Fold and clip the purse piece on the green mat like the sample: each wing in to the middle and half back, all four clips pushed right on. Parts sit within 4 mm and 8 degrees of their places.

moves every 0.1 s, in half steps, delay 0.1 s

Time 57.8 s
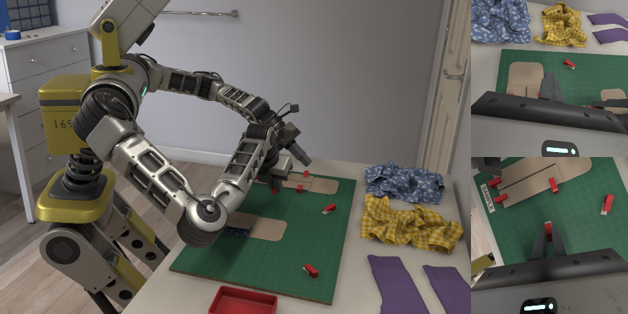C522 R525640530527586544586500448012e482614443 L551632550567562459448500414000e474596632

R466500506500566500500 L456534438505554507540
R465500504500566500500 L450540428505564507513
R465498504501566502500e513512551 L453536435504558505500
R463500505501566502500e528490551 L470522461503536501500
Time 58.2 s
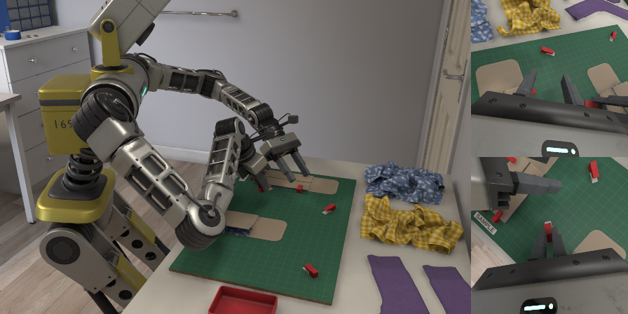C522 R517640531544585527552500415012e480620449 L542638538546565440421500439049e476594630

R462500503498566501500e538476553
R460502502498566501500e536474559
R461504501500562500500e530478559
R477504501500540500500e518486538
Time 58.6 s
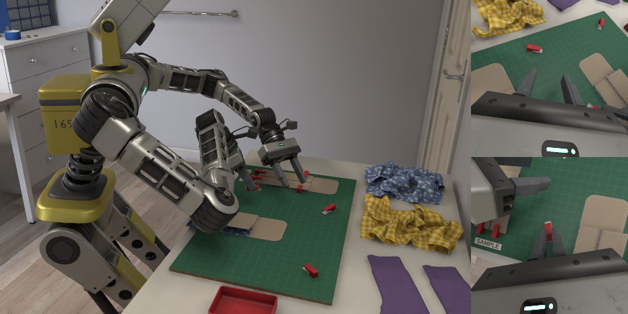C522 R509640532552586503507500400012e487617460 L540640534540566436415500447049e478593628

R492502501500516500500 L500500500
hold
hold
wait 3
L499500498
